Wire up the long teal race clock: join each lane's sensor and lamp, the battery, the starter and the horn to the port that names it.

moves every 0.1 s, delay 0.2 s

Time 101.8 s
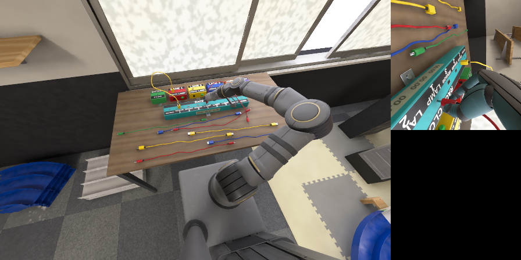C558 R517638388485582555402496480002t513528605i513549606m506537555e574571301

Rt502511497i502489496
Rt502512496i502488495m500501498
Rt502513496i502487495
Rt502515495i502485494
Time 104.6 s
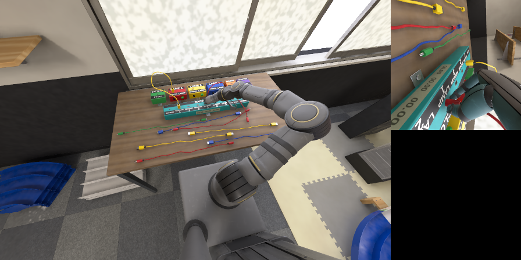C558 R517643387485582555402496480002t509530603i513552607m506538553e576573303

Rt501498500i500502499
Rt502491500i500508499m500498503
Rt502492500i500508499m500499503
Rt502494501i500504500m500499506
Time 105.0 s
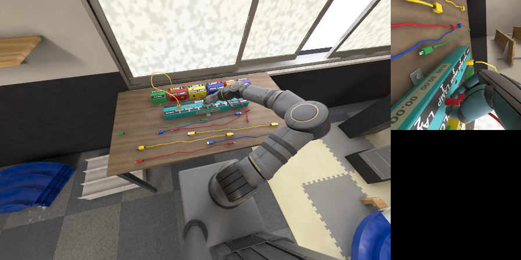C558 R517643388485582555402496480006t510528604i513554606m506538553e576573302

R500499499m500500505
R501497497m500500505
R502494493t501500500i500499500
R504485488m499500502
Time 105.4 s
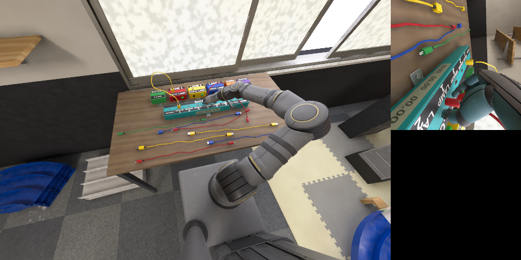C558 R517643387485582555402496479016t512520604i513559605m506536559e576573302

R504477483
R504470480m500500501
R504467478
R504464479
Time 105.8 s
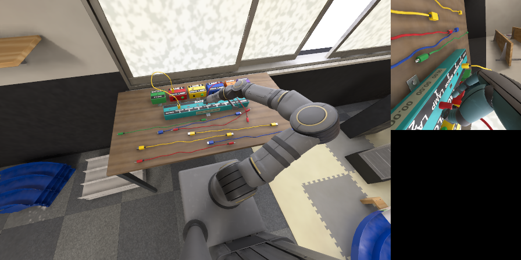C558 R519637383485582556402496480015t513520604i513559605m505536562e576570298

R504462481
R503465486e489483476
R502470490
R500481495
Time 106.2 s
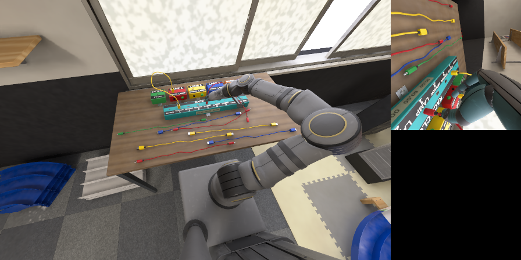C558 R520625376485582556402496480015t513520604i513559605m505536562e574563288

hold
hold
hold
B500499500
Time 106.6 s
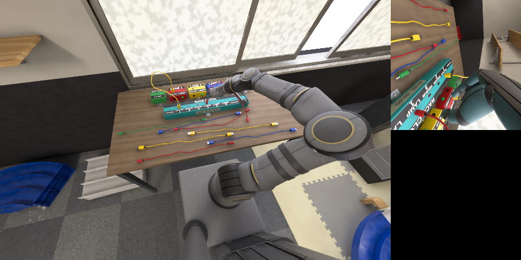C558 R520618374485582555402496480015t513520604i513559605m505536562e571559283

B501492500
B503478500
B505462499
B506450499
B507443499
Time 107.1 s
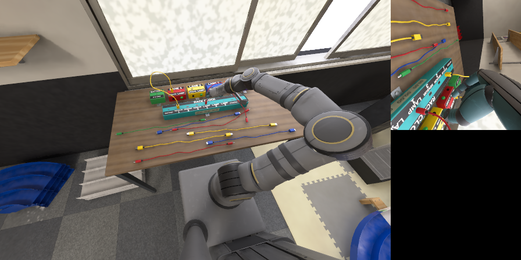C558 R521618374485582555402496480015t513520604i513559605m505536562e573559283

B508442500
B508445500
B506453499
B504466499
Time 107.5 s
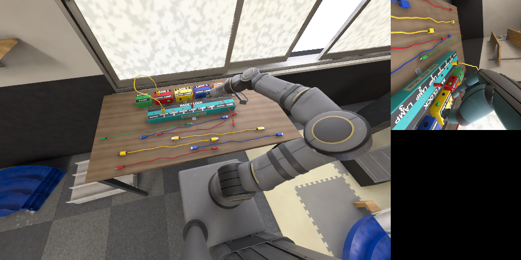C558 R520618374485582555402496480015t513520604i513559605m505536562e571559283

B502482500
hold
hold
hold
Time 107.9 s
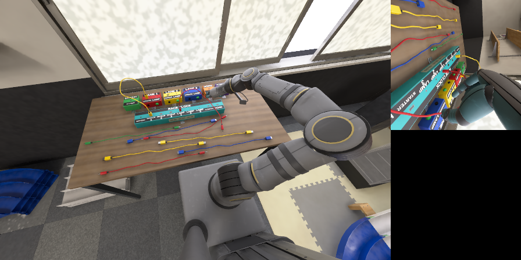C558 R520618374485582555402495479015t513520604i513559605m505536562e570559283

hold
R501500501
hold
hold
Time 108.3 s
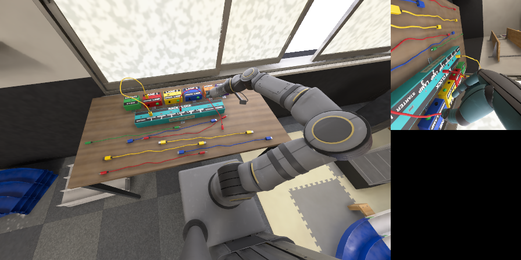C558 R520618374485582555402496480015t513520604i513559605m505536562e571559283

R502503500494501499500
R505506499486501497500
R509510499478502495500
R512513498472503493500
R513516498469504493500
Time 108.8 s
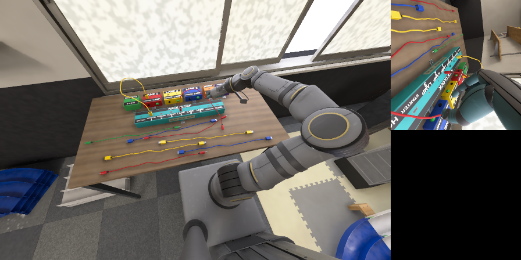C558 R521620374487587548402496481015t513520604i513559605m505536562e570559285

R513518498468504493500
R513519498467504494500
R514520498467503494500
R514521498467503495500
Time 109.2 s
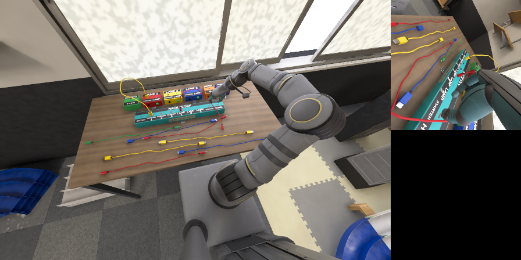C558 R526626372495599515401497486015t513520604i513559605m505536562e566559295

R514522498467504495500
R514523497467504495500
R514524497467504495500
R514526497468504496500
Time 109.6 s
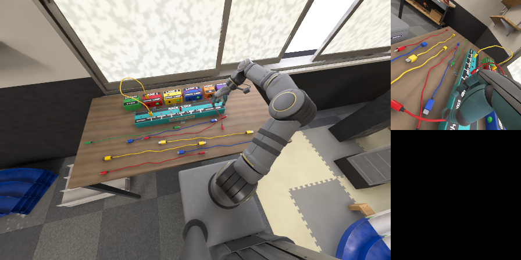C558 R531633369500597476400498491015t513520604i513559605m505536562e565568309

R513528497468504497500
R512526497472503498500
R510522497476503498500
R506514498485502499500
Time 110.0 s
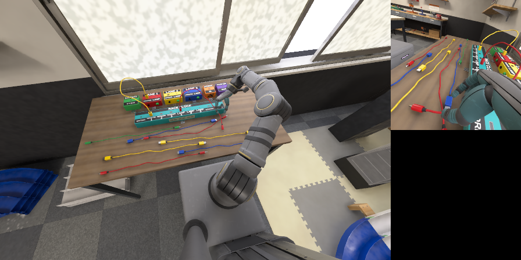C558 R536641367501581441400499497015t513520604i513559605m505536562e563582321

R503507499
hold
hold
hold
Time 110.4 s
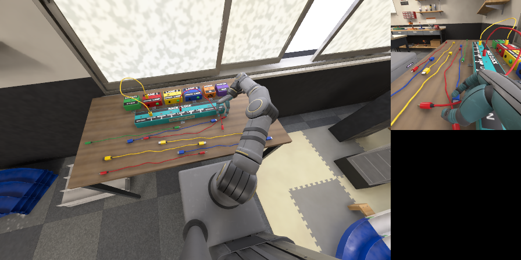C558 R538645366501569428400500499015t513520604i513559605m505536562e560594327

R500498493502498500500t500501500i500498500
R499497484505496500500t500504499i500496499
R498498475506495500500t500502500i500498500
R498502471507495500500i500498500
R499508474505496500500t501506499i501494499m500500499
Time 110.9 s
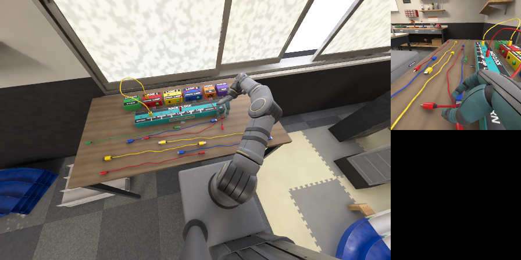C558 R538645363503571430400500496012t513522604i513556605m505536562e561591326

R500513478504497501500t500499500i499500500m499500500
R500516485t500505499i500496499m500500499
R500517489t499499501i499502501m500500501
R501514493t500503500i500497500m501500500
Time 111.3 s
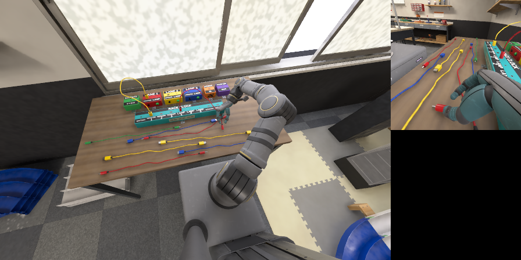C558 R537648355505575435400500492008t513524604i513554605m505536562e565582320

R501511495t500498501i500502501m500500501
Ri500501500
R500503499
hold
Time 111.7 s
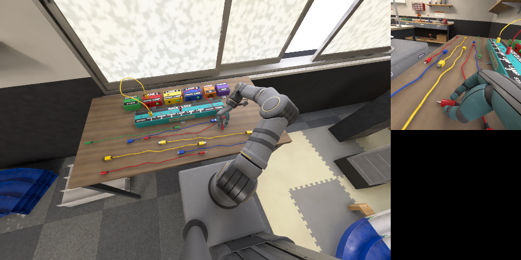C558 R538653352505576435400500491007t513525604i513554605m506536562e567582319

Rt500503500i500498500
Rt500506500i500496500
Ri500496500
Rt500505500i501495500
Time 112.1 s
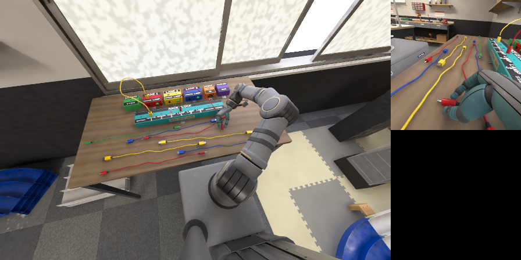C558 R538653352505576435400500491007t513525605i513553605m505536563e567583319

Rt500502499i500498499
Rt501508497i501493497m500500498
Rt501513495i502488495m500500497
Rt501515495i502486495
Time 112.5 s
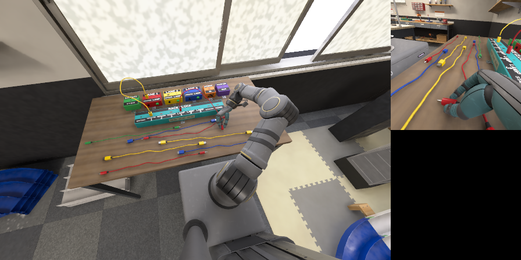C558 R538653352505576435400500491003t513528605i513551605m505536563e567583319

R499498500m500500497
R499488500
R500476500m500500497
R500467500
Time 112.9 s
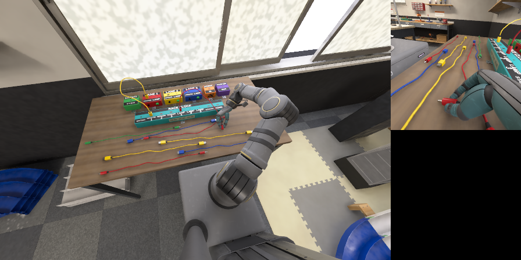C558 R537653352505576435400500491001t513530604i513550605m505537559e567583319

R500465500
R500475500m500500497
hold
hold
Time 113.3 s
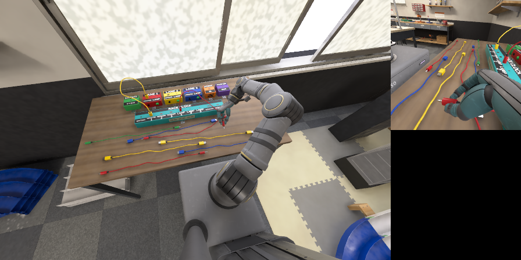C558 R537643352505576435400500492001t512530604i513550605m506537557e566578316

R500499501m500501498
hold
hold
hold
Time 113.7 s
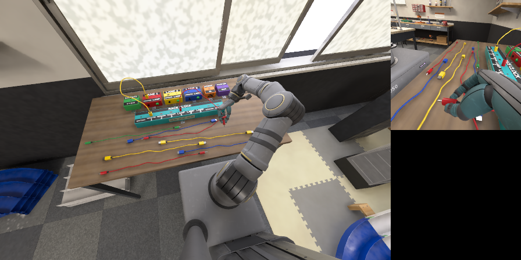C558 R537641352505576435400500491002t512530604i513550605m506537553e566576316

hold
hold
hold
hold
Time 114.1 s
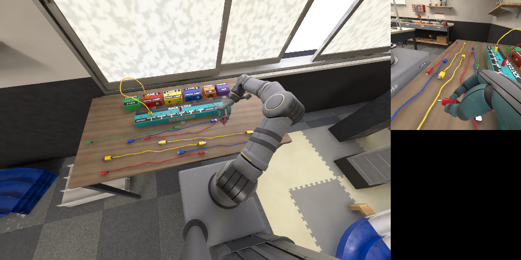C558 R537641352505576435400500491002t512530604i513550605m506538553e566576316

R486496501500501500500
R470493501500503500500t501513496i502488496e495495500
R449488502501505500500
R437485502503507500500t502512496
R429483502508508500500i502489496
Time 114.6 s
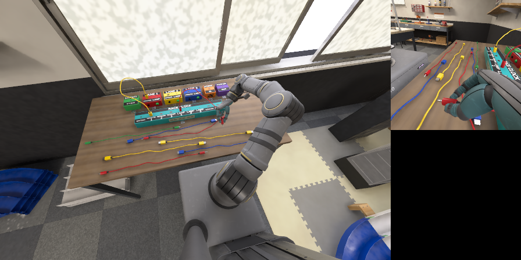C558 R533640352505576435400500493002t512530604i513550605m506538553e565576316

R427482502512509500500
R428482501518509500500
R430482500523508500500
R433483499529508499500
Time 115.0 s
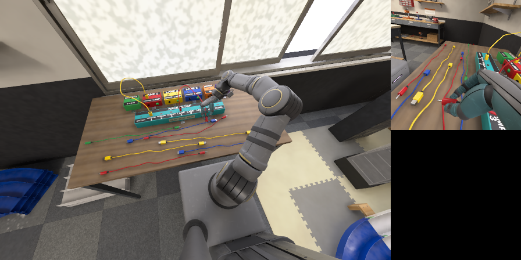C558 R511635353500580440400501501002t513530604i513550605m506538553e559569315

R437483499533507498500
R442485498535507497500
R446487498536506496500
R450489498537506495500
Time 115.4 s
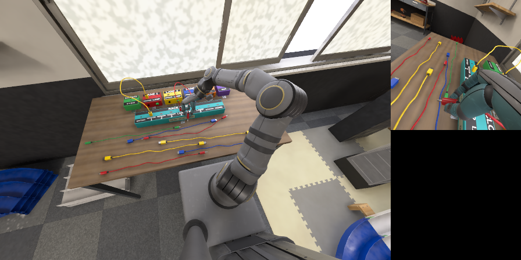C558 R488630354497594467401500510002t513530604i513550605m506538553e551558306

R453490498537505495500
R456492500536505494500
R459495503534504494500
R464496510529504495500
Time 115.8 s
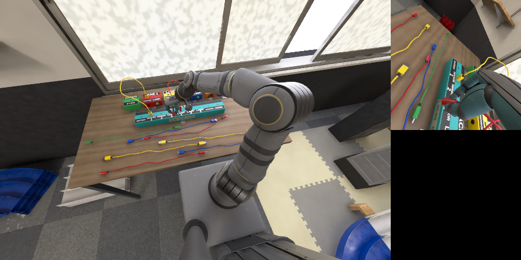C558 R470626355502600508401500517002t513530604i513550605m506538553e539548292

R468497516523503496500
R471500527517501498500
R474504537511500499500
R477508547507500499500
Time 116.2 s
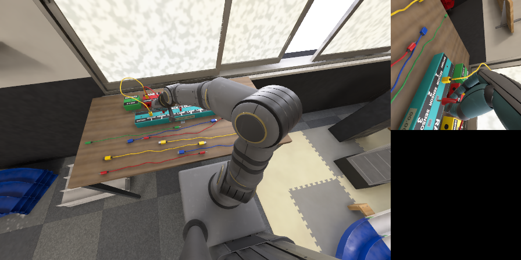C558 R458624358510591541402501522002t513530604i513550605m506538553e528546286

R480510554
R481511557e485527549
R483512557e488532549
R484512555
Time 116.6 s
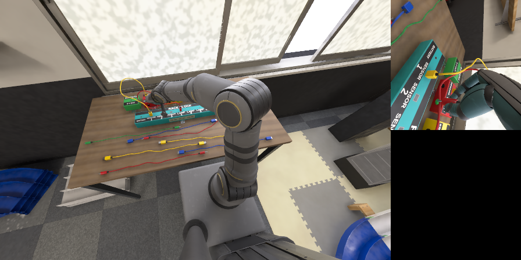C558 R449626372511586550402500522002t513530604i513550605m506538553e522550297

R484512551
R485513544
R487514537
R490513529
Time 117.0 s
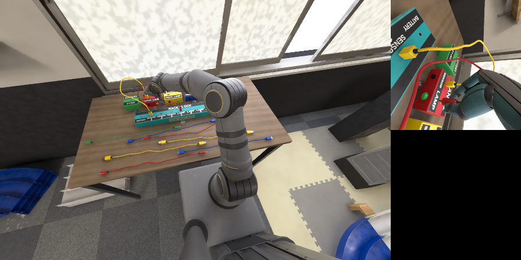C558 R443630390512586550403500522002t513530604i513550605m506538553e518561313

R492511522
R495508514
hold
hold
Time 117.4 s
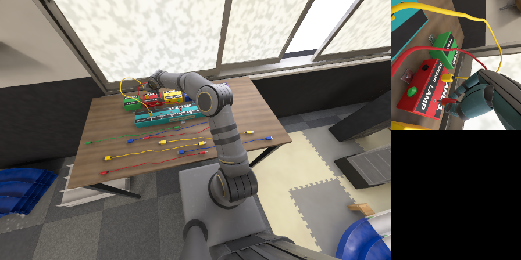C558 R439634401512586550403500522002t513530604i513550605m506538553e513572321

hold
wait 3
R502499500
hold
hold
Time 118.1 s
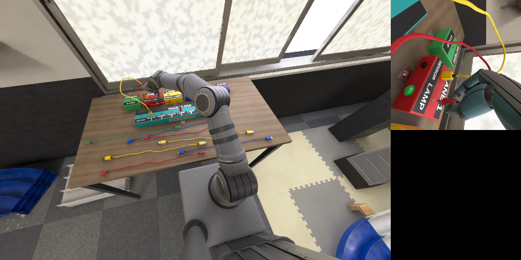C558 R438636403512586551403500522002t513530604i513550605m506538553e512574322

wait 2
R501501500
R500502500499500501500
R500504501
R500503501
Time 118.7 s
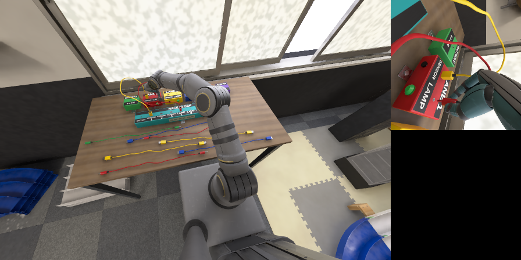C558 R438636403512586551403500522002t513530604i513550605m506538553e513574322

R500504500
R501504500
R501504500
R501504500
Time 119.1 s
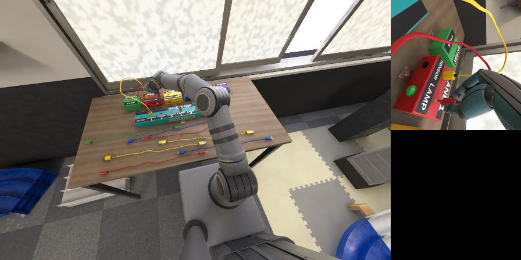C558 R438637403511586550403499522002t513530604i513550605m506538553e513574323

R501504500
hold
hold
hold
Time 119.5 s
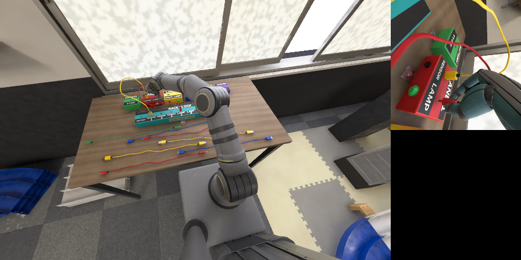C558 R438638403511586550403499522002t512530604i513550605m506538553e512575323

R501503500
R501504500
R501506500
R502506501
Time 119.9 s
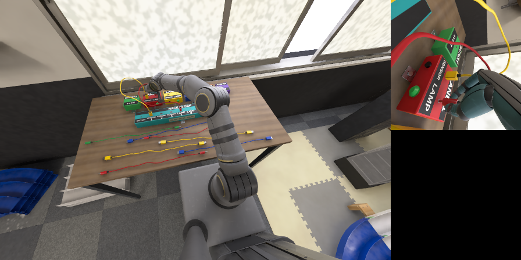C558 R438639403511586550403499522001t511530604i513550605m506538553e512575323

R502506501
hold
hold
R502508501t505519492i503481492
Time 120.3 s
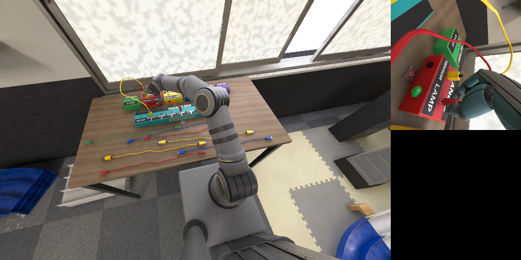C558 R438640403511586550402499522001t511530604i513550605m506538553e512575323

R503512501t506528486i505473486
R503516500t507528486i504472485
R504517500
R504516501t511527486i504473486
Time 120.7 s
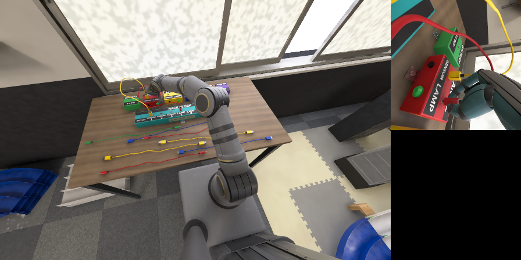C558 R438641403510586550403498522000t509532603i516549605m506538553e512575323

Rt509527487
hold
hold
hold
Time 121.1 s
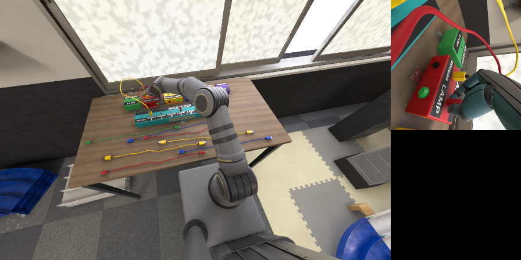C558 R438643403510586551402498522000t507532603i513549605m506538553e512575324

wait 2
R502504501t507521491i504479491
R501500500500500500500t502508498i501492498
R501497500t500499500i500501500
R501494501t500499500
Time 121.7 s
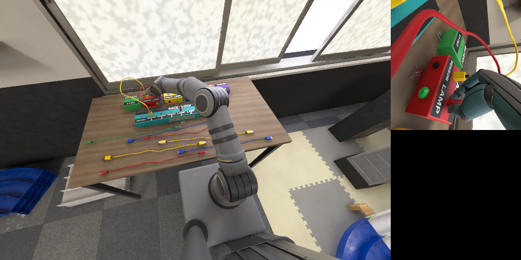C558 R438643403510586551402498522000t507532603i513549605m506538553e512575324

R501492502501501500500t501499500i500501500
R501491501t500498500i500502500
R501493500t501493500i500505500m500500501
R501496500501500501500t504492500i500506500m500500503
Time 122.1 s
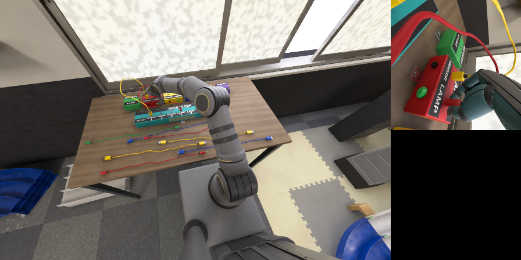C558 R438641402510586551403498522003t506529604i513552605m506538553e513574323

Rt505495500i500504500m500500504
Ri499500500m500500505
R500499500500500500500t503500500i500499500m500500505
Ri500499500
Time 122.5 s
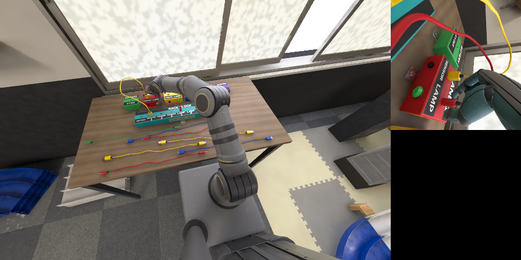C558 R438640402509585552403497523013t510522604i513557605m506538555e512573322

Rt501500501
R501500500m500500502
hold
R501499500
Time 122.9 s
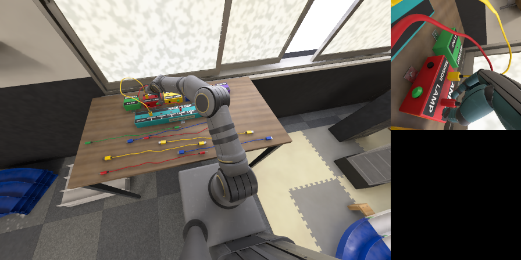C558 R438640402509585552403497523013t512522605i513557605m506537561e512573322

R501495501m500499501
R500491501
R500488501
R500488500
R501491500
